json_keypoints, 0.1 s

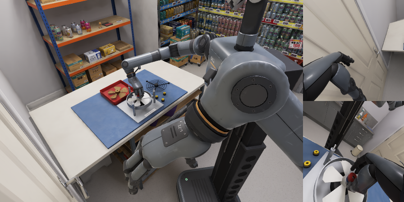R 460 -444 129, 1 1 -100, -41 91 1, 36, tips 16 21 124, 26 73 125, 6 73 125, -13 40 67. L 430 416 615, 0 0 -100, -100 0 0, 96, tips 17 13 122, 29 -106 123, 6 -107 125, -18 -107 121. Base. Camera 459 601 946, -6 -76 -65, -99 12 -5
{"right": {"points": [459.6, -445.2, 249.1, 471.9, -469.5, 129.0, 449.1, -418.3, 129.3], "thumb": [16.5, 20.7, 124.0], "index": [25.9, 73.4, 124.8], "middle": [5.6, 73.3, 124.6], "ring": [-13.1, 40.3, 66.6]}, "left": {"points": [429.9, 415.9, 735.3, 371.9, 416.0, 615.3, 487.9, 416.0, 615.3], "thumb": [16.9, 12.7, 121.9], "index": [29.1, -106.0, 123.5], "middle": [5.6, -106.9, 124.6], "ring": [-18.0, -107.0, 121.0]}, "base": [0.0, 0.0, 0.000]}

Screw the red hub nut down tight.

{"right": {"points": [460.7, -446.1, 250.0, 476.3, -461.9, 129.9, 444.4, -428.9, 130.1], "thumb": [16.5, 26.7, 123.9], "index": [25.9, 68.4, 124.8], "middle": [5.6, 68.3, 124.6], "ring": [-13.1, 40.3, 66.7]}, "left": {"points": [429.2, 416.1, 735.5, 371.2, 416.1, 615.5, 487.2, 416.1, 615.4]}}
